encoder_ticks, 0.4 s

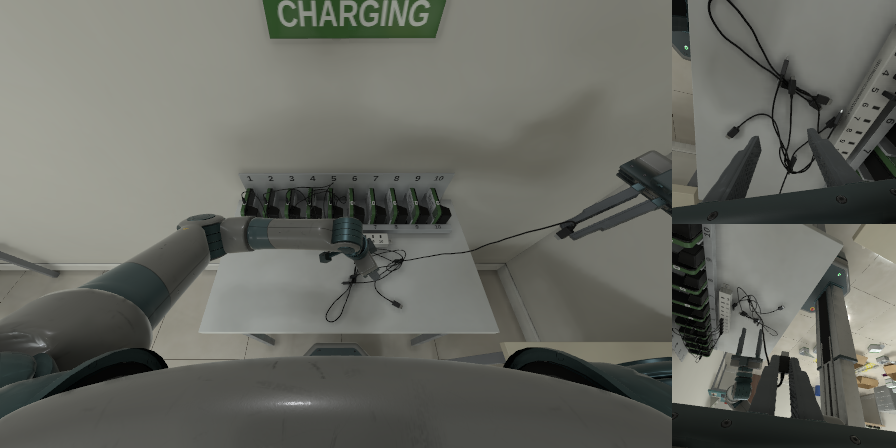R joints -11 79 21 99 127 -105 -89, 376 -494 408, -18 69 -70, -97 -26 0, 15. L joints 51 14 -88 112 44 -78 29, 422 -115 113, 10 -33 -94, 92 40 -4, 69. Torso joints 911. Base. Head 0 56. Camera 126 -4 804, 56 0 -83, 0 -100 0
1923,2947,2291,3171,3492,852,1037,15,2624,2208,1046,3326,2545,1163,2383,69,911,0,0,2048,2047,2685

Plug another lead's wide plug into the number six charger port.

1923,2947,2291,3172,3493,852,1038,0,2582,2143,1000,3181,2483,1240,2317,69,911,0,0,2048,2047,2684
